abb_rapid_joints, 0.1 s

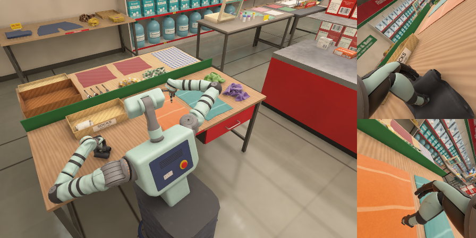R joints 115 103 -95 116 -141 94 -121, 535 -434 903, 0 0 -100, 70 -72 0, 59, tips 13 3 104, 18 75 106, 3 75 106. L joints 50 62 -32 122 75 -69 39, 535 150 777, 11 -10 -99, -74 65 -15, 50, tips 13 -8 104, 18 -70 105, 3 -70 105. Torso joints 111. Base. Camera -509 396 1814, 58 -50 -64, -65 -76 0
T_ROB_R: MoveAbsJ [115.0,103.3,-95.0,116.1,-140.7,93.8,-121.1], vmax, fine, tool0;
T_ROB_R: g_MoveTo 59.4;
T_ROB_R: Set_thumb [12.5,3.4,104.4];
T_ROB_R: Set_index [17.7,75.5,105.6];
T_ROB_R: Set_middle [3.2,75.3,105.6];
T_ROB_L: MoveAbsJ [49.7,61.6,-31.7,121.9,74.9,-69.2,38.8], vmax, fine, tool0;
T_ROB_L: g_MoveTo 49.7;
T_ROB_L: Set_thumb [12.7,-8.2,104.5];
T_ROB_L: Set_index [17.7,-70.5,105.4];
T_ROB_L: Set_middle [3.2,-70.5,105.3];
Set_torso [110.7];
Set_base [0.0,0.0,0.0];

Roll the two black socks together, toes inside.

T_ROB_R: MoveAbsJ [115.0,103.2,-95.0,116.0,-140.7,93.8,-121.1], vmax, fine, tool0;
T_ROB_R: g_MoveTo 59.6;
T_ROB_R: Set_thumb [12.6,3.1,104.4];
T_ROB_R: Set_index [17.7,75.7,105.6];
T_ROB_R: Set_middle [3.3,75.5,105.6];
T_ROB_L: MoveAbsJ [49.2,61.1,-31.9,121.7,74.0,-68.7,38.5], vmax, fine, tool0;
T_ROB_L: g_MoveTo 49.6;
T_ROB_L: Set_thumb [13.1,-8.8,104.7];
T_ROB_L: Set_index [17.6,-70.7,105.4];
T_ROB_L: Set_middle [3.3,-70.2,105.4];
Set_base [0.0,-0.2,0.0];
